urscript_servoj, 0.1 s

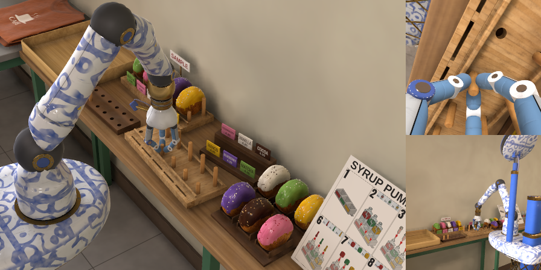R joints 15 30 31 120 -26 36 37, 446 72 53, 0 0 -100, 100 -6 0, 8, tips 0 -12 146, 10 6 146, -10 6 146. Torso joints 510. Base. Camera -319 -1092 1170, 49 62 -61, 80 -60 3
servoj([0.2613, 0.5247, 0.5329, 2.0946, -0.4522, 0.6319, 0.6449])
rq_move(241)
set_thumb([0.000, -0.012, 0.146])
set_index([0.010, 0.006, 0.146])
set_middle([-0.010, 0.006, 0.146])
set_torso([0.510])
set_base([0.000, 0.000, 0.0000])

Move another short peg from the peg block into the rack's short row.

servoj([0.2602, 0.5251, 0.5319, 2.0948, -0.4532, 0.6310, 0.6462])
rq_move(255)
set_thumb([0.000, -0.010, 0.145])
set_index([0.008, 0.005, 0.145])
set_middle([-0.008, 0.005, 0.145])
set_base([0.000, 0.000, 0.0004])
